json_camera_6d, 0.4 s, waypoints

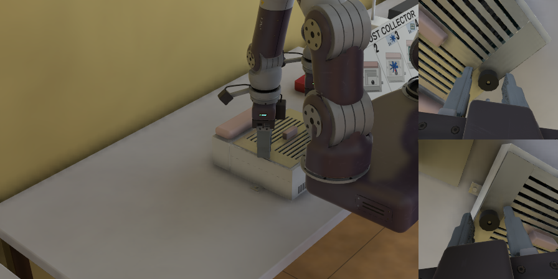R 254 -60 1698, 3 86 51, -12 51 -85, 44. L 125 15 1582, 3 86 52, -14 52 -85, 44. Base. Camera 924, -4 -86 -51
{"right": {"position": [0.254, -0.060, 1.698], "rotation": [0.992, 0.035, -0.118, -0.119, 0.508, -0.853], "gripper": 0.044}, "left": {"position": [0.125, 0.015, 1.582], "rotation": [0.990, 0.042, -0.134, -0.136, 0.516, -0.846], "gripper": 0.044}, "base": [0.000, 0.000, 0.000]}

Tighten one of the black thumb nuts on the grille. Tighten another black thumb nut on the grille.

{"right": {"position": [0.249, -0.093, 1.673], "rotation": [0.992, 0.034, -0.118, -0.119, 0.508, -0.853], "gripper": 0.044}, "left": {"position": [0.118, -0.018, 1.554], "rotation": [0.990, 0.042, -0.134, -0.136, 0.516, -0.846], "gripper": 0.044}, "base": [0.000, 0.000, 0.000]}
